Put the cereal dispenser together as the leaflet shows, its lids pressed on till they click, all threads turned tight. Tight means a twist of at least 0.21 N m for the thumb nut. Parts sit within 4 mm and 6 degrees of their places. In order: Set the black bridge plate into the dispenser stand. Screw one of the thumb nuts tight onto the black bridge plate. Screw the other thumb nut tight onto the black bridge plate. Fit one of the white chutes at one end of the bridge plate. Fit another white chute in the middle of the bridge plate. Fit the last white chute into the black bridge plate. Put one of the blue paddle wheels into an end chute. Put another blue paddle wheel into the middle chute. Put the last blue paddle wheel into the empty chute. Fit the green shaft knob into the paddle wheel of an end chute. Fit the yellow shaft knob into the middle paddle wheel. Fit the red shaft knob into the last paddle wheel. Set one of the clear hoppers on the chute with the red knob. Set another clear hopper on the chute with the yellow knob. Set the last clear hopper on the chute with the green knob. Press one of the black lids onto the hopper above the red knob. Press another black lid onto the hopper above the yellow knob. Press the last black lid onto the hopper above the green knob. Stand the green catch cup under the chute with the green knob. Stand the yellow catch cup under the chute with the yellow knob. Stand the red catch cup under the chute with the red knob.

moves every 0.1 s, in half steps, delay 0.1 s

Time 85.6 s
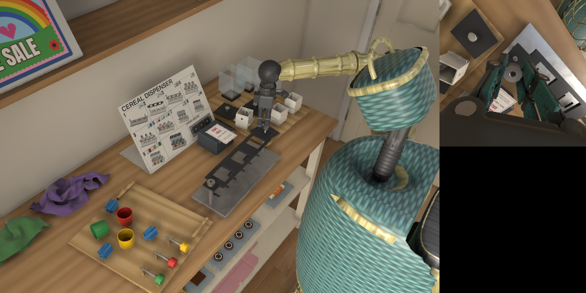C543 R558763578501600501484501401026e677703593

hold
R496498498
hold
hold
hold
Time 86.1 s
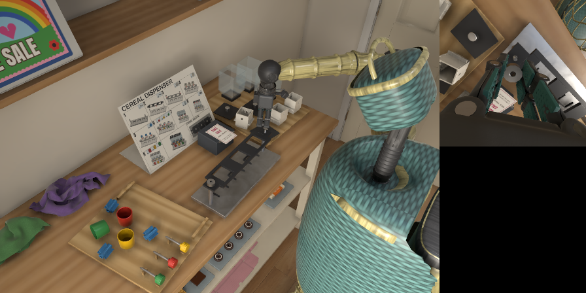C543 R558763579501600501484501401026e677703593

R511512496
R520526494
R518530495
R506526496
R499522497
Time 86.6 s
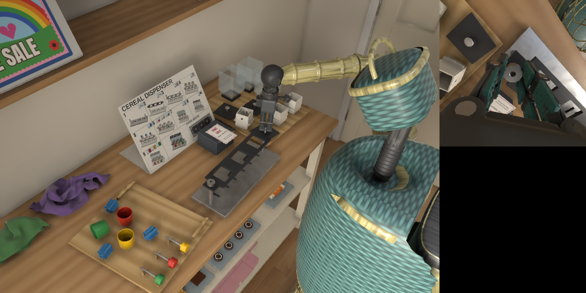C543 R561768578501600500484501401026e680704592

R498516499
R501508498
hold
hold
R500502500500540500500
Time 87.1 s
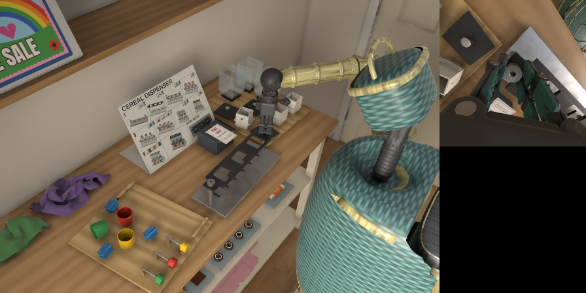C543 R560771578501600500484501401026e680705592

R500502500502582501500
R500502500502600501500
R500502500502602501500
R500502500502602501500e500506500
R500502500502600501500
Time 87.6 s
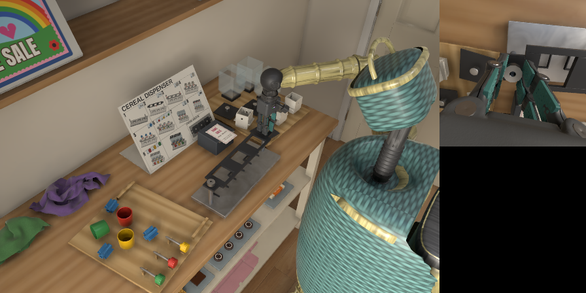C543 R561771578501600500420501440026e679704592

R500502500502600501500
R500502500502602501500
R500502500502602501500
R500502500502602501500
R500502500502600501500e502508501
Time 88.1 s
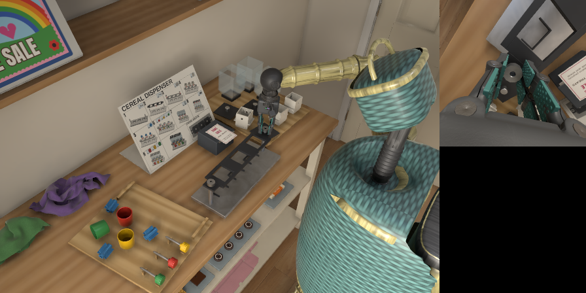C543 R561771578501600500404501529026e679704592

R500502500502600501500
R500502500502600501500
R500502500502602501500
R500502500502600501500
R500502500502602501500
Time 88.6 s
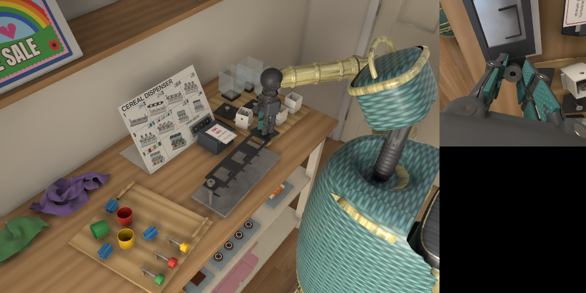C543 R561771578501600500468501595026e680705592

R500502500502600501500
R500502500502600501500e498506499
R500502500503602499500
R500502500504600500500
R500502500504600500500
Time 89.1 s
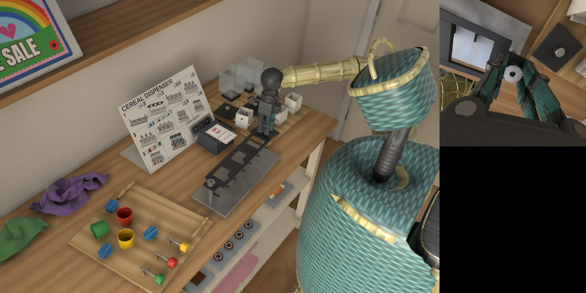C543 R561771578500600499557501582026e680705592

R500502500503600499500
R500502500501600498500
R500502500502600501500e500506500
R500502500502600501500
R500502500500602500500
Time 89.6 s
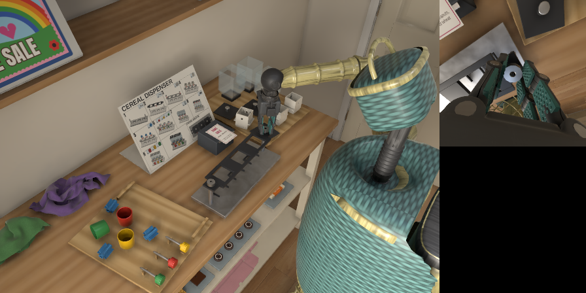C543 R561771578500600500600500503026e680705592

R500502500500602500500
R500502500500600500500
R500502500500600500500
R500502500500600500500
R500502500500586500511e500504500
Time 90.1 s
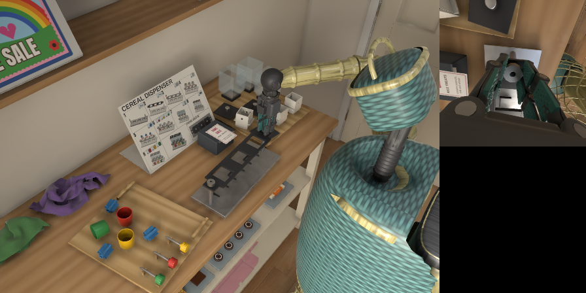C543 R561771578500600500561500421026e680705592

R500502500500550500500
hold
hold
hold
hold
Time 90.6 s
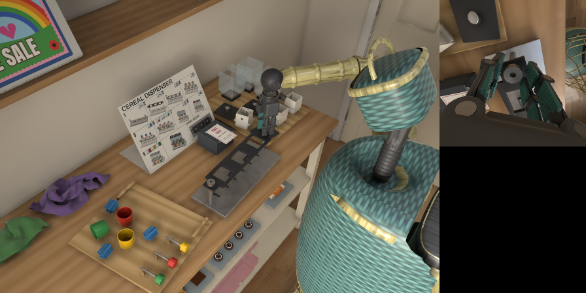C543 R561772578500600500533500406037e680705592

hold
R501500498501458498500
R499498497501414498500
R498498499500396500500
R498500499500396500500
R501500498500394500500e504506500
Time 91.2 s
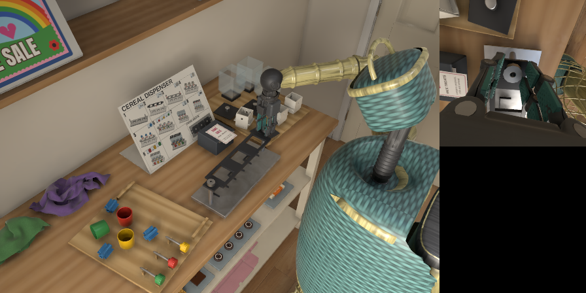C543 R560772578500600500575500434037e680705592

R501498498500394500500
R500500500498396499500
R498500499498396499500
R499500497500396500500
R501498498500396500500
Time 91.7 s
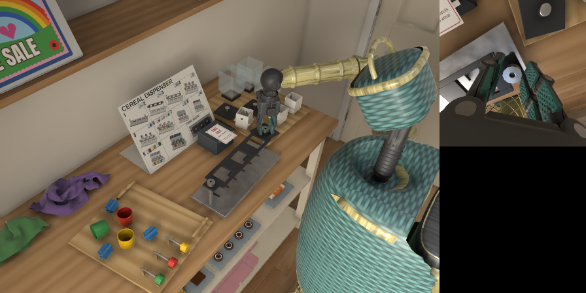C543 R561772578500600500597500526037e680705592

R501498498500396500500e500506500
R498498499500394500500
R498500499501394498500
R498498499501396498500
R501500498498396499500
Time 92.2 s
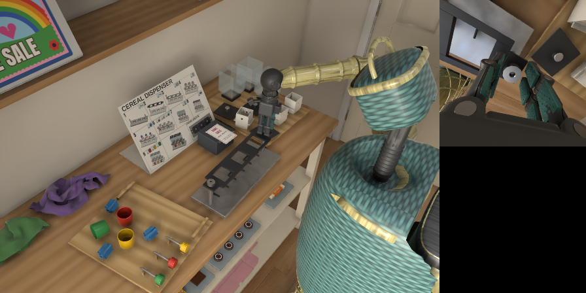C543 R561772578500600500531499595037e680705592

R501500498498394499500
R500500500500396500500e500508500
R498498499500396500500
R499500497500396500500
R499498497500396500500
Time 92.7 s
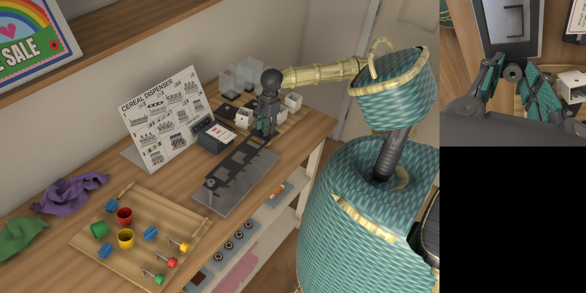C543 R561772578501600500439500579037e680705592

R501498498501396498500
R500500500499396497500
R498500499498396499500
R498500499500396500500e500506500
R501498498500396500500
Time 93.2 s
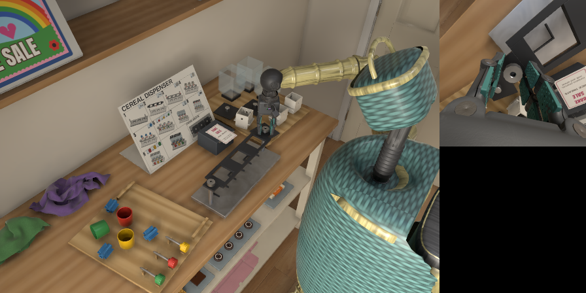C543 R561772578501600500400501493037e680704592

R501500498500396500500
R498498499500396500500
R498500499501396498500
R500500500501394498500
R501498498498402499500e500506500
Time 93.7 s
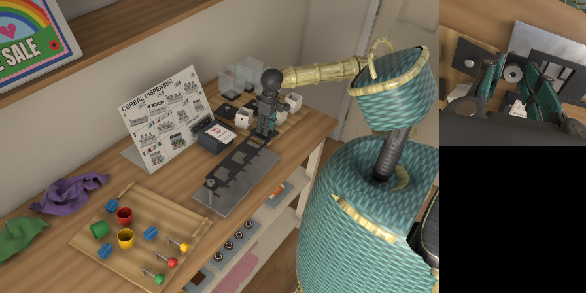C543 R560772578500600501451501413037e680705592

R501498498500438500500
hold
R498500499500498500500
R498498499500500500481
hold
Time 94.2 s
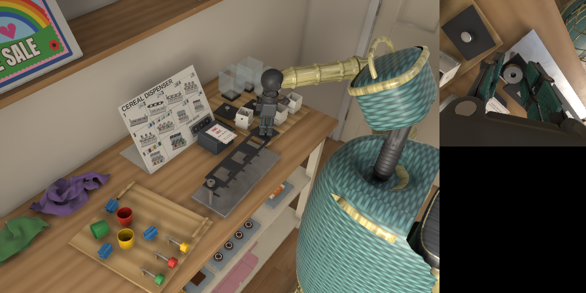C543 R561772578500600500495500400037e680705592

hold
hold
hold
hold
R500500500500542500490
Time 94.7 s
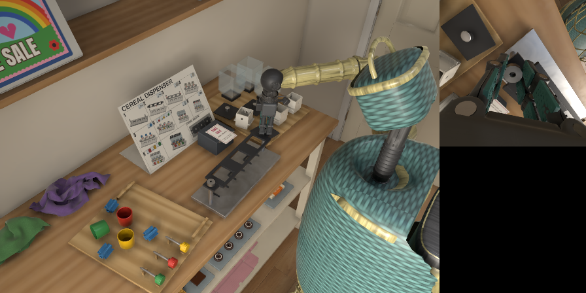C543 R561772578500600501496501400026e680705592

R500500500500584500500
R500500500500600500500
R500500500500602500500
R500500500500600500500
R500500500502600501500
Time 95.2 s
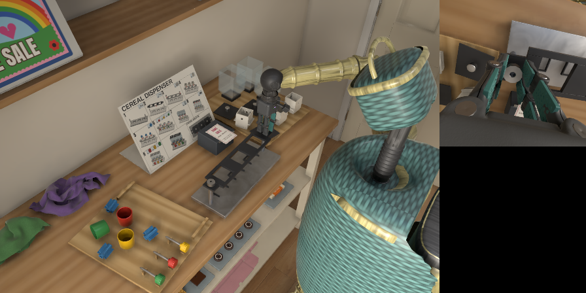C543 R561772578500600500427500432026e680705592

R500500500502602501500e500506500
R500500500502602501500
R500500500502600501500
R500500500502600501500
R500500500502600501500
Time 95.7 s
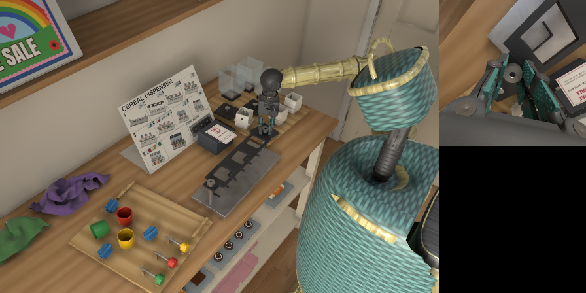C543 R561772578501600500402501519026e680705592

R500500500502600501500
R500500500502600501500e504506500
R500500500502600501500
R500500500502600501500
R500500500503600499500
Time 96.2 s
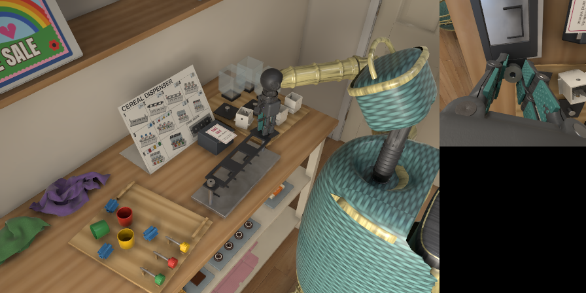C543 R561772578500600499458501591026e680705592

R500500500503600499500
R500500500503600499500
R500500500503600499500e502502501
R500500500503600499500
R500500500503600499500
